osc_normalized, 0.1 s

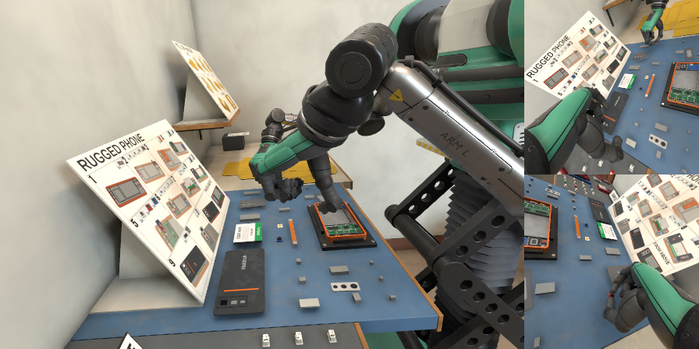R 445 -233 31, -12 9 -99, 59 80 0, 1, tips 18 34 106, 18 57 108, 7 44 69, -10 41 61, -21 40 55. L 404 198 167, -11 -11 -99, -75 66 1, 36, tips 15 -12 112, 15 -82 113, 6 -44 74, -10 -40 66, -22 -39 59. Base. Camera 450 574 349, 3 -95 -32, -100 0 -8

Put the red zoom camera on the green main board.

[-0.062, 0.120, 0.003, -0.001, -0.003, 0.068, 0.99, 0.000, 0.000, 0.000, 0.000, 0.000, 0.000, 0.000, 0.000, 0.000, 0.000, 0.000, 0.000, 0.000, 0.000, 0.000, 0.000, 0.000, 0.000, 0.000, 0.000, 0.000, 0.25, 0.000, 0.000, 0.000, 0.000, 0.000, 0.000, 0.000, 0.000, 0.000, 0.000, 0.000, 0.000, 0.000, 0.000, 0.000, 0.000, 0.000, 0.000]
